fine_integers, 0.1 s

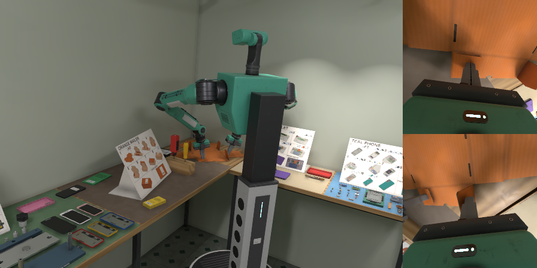R 502 -160 54, 15 27 -95, -8 -95 -29, 0. L 529 26 21, -2 -21 -98, -12 -97 21, 1. Base. Camera -1491 966 801, 88 -40 -26, -39 -92 7
50246,-15966,5418,-28475,1455,-1936,0,52900,2619,2064,29227,-1788,-147,57,0,0,0

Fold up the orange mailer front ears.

50614,-12984,3561,-29044,1589,-1867,0,52901,2571,1214,29184,-1811,-141,500,0,-5,-4
